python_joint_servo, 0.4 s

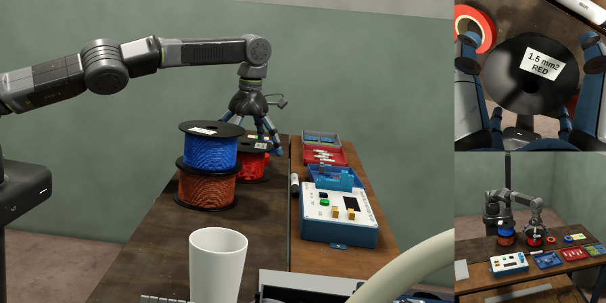R joints -13 63 45 29 141 -94 -40, 625 279 78, 1 1 -100, -28 -96 -2, 150, tips 0 -96 141, 96 0 141, 0 96 141, -96 0 141. Camera 831 -1053 441, -18 95 -27, 97 21 9
arm.servo_j([-0.235, 1.104, 0.780, 0.507, 2.466, -1.639, -0.697])
arm.gripper.move(0.150)
arm.move_thumb(0.000, -0.096, 0.141)
arm.move_index(0.096, 0.000, 0.141)
arm.move_middle(0.000, 0.096, 0.141)
arm.move_ring(-0.096, 0.000, 0.141)

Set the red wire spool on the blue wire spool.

arm.servo_j([-0.234, 1.118, 0.777, 0.517, 2.460, -1.629, -0.691])
arm.move_index(0.095, 0.000, 0.141)
arm.move_middle(0.000, 0.095, 0.141)
arm.move_ring(-0.095, 0.000, 0.141)
